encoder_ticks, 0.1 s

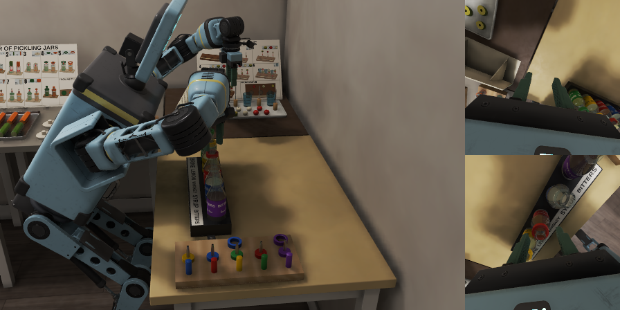R joints 150 32 -89 117 -63 93 -56, 397 -96 202, -1 0 -100, -62 -79 1, 53. L joints 149 62 -82 105 111 -114 69, 449 340 260, 0 -1 -100, 34 -94 1, 42. Torso joints 297. Base. Camera 466 -1449 861, -1 89 -46, 100 1 1
3757,2407,1030,3376,1331,3101,1411,53,3740,2750,1110,3248,3308,750,2835,42,297,0,0,2048

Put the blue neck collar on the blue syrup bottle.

3766,2473,1048,3364,1345,3153,1350,53,3740,2749,1110,3248,3309,750,2835,42,297,0,0,2048
